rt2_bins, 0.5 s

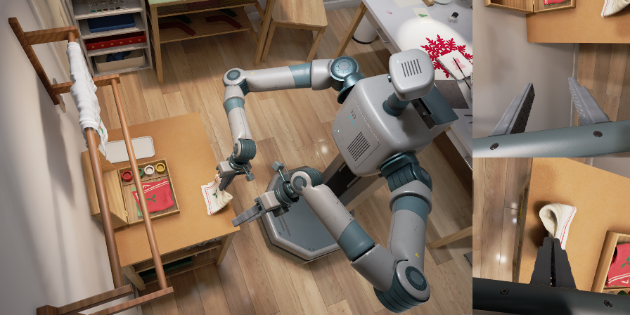R 597 -62 98, 28 10 -95, 96 0 28, 3. L 637 173 400, 58 -1 -81, -81 -13 -58, 59. Base. Camera 898 434 1448, -26 -40 -88, -93 34 13

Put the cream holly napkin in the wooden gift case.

0 160 122 159 128 173 128 255 128 128 128 128 128 128 137 128 128 128
